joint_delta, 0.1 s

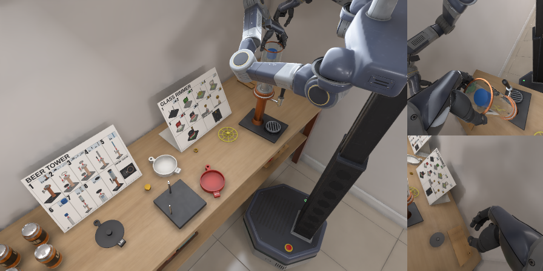R joints 96 80 -78 86 99 -70 -35, 424 -500 460, 0 0 -100, 94 34 0, 20, tips 15 29 124, 24 65 125, 6 65 125, -10 40 66, -21 39 59. L joints -16 79 -60 58 99 -93 -63, 372 -196 499, 0 -1 -100, 73 69 -1, 86, tips 12 3 124, 20 -100 125, 3 -96 125, -12 -92 121, -28 -94 108. Torso joints 829. Base. Camera 84 942 1196, 32 -57 -76, -87 -50 0

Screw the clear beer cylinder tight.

R500501500502500500502499t500500500i500500500m500500500r500500500l500500500 L501500501504501495500503t501501500i500497500m500497500r500497500l500498499 B500500500
